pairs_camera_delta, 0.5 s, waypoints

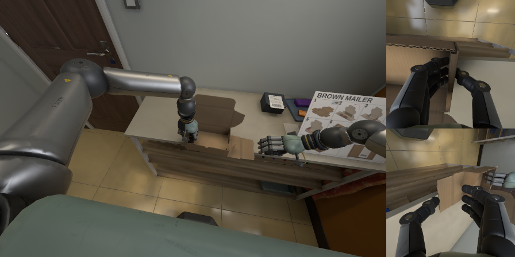R 329 99 638, -69 29 67, -71 -48 -52, 44, tips 0 -32 145, 23 30 146, 0 30 147, -23 30 146. L -25 45 734, 1 59 81, -98 -15 12, 4, tips 0 12 145, 23 -9 146, 0 -10 146, -23 -10 146. Base. Head 10 52. Camera 1445, 0 -61 -79

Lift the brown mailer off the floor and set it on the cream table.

R: position x=-71 y=-5 z=+8 rotation rx=-0.1 ry=+0.0 rz=-0.2 grip=-1 thumb thumb_x=+0 thumb_y=+0 thumb_z=+0 index index_x=+0 index_y=+0 index_z=+0 middle middle_x=+0 middle_y=+0 middle_z=+0 ring ring_x=+0 ring_y=+0 ring_z=+0 | L: position x=+4 y=-2 z=+4 rotation rx=-0.3 ry=+0.0 rz=+0.2 grip=+2 thumb thumb_x=+0 thumb_y=+1 thumb_z=+0 index index_x=+0 index_y=-1 index_z=+0 middle middle_x=+0 middle_y=-1 middle_z=+0 ring ring_x=+0 ring_y=-1 ring_z=+0 | base forward=+0 left=+0 turn_left=+0.0 | head pan=-0.1 tilt=+0.1
